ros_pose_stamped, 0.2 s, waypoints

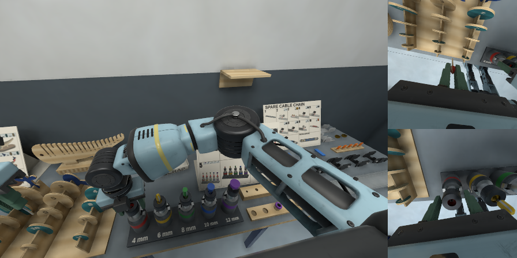R 332 147 148, 1 0 -100, 15 -99 0, 54. L 329 387 274, 0 1 -100, -1 -100 -1, 10. Base. Head -10 35. Camera 104 -16 605, 80 -15 -58, -18 -98 0
right_pose: {position: {x: 0.3320, y: 0.1473, z: 0.1484}, orientation: {x: -0.997, y: -0.076, z: -0.003, w: 0.000}}
right_gripper: {position: 0.0541}
left_pose: {position: {x: 0.3291, y: 0.3870, z: 0.2740}, orientation: {x: -1.000, y: 0.006, z: -0.001, w: 0.006}}
left_gripper: {position: 0.0104}
base: {forward: 0.0000, left: 0.0000, turn_left: 0.000}
head: {pan: -0.179, tilt: 0.620}

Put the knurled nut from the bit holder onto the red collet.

right_pose: {position: {x: 0.3320, y: 0.1474, z: 0.1484}, orientation: {x: -0.950, y: -0.311, z: -0.001, w: -0.003}}
left_pose: {position: {x: 0.3289, y: 0.3868, z: 0.2743}, orientation: {x: -1.000, y: 0.006, z: -0.002, w: 0.006}}
left_gripper: {position: 0.0000}
base: {forward: 0.0000, left: 0.0001, turn_left: 0.000}
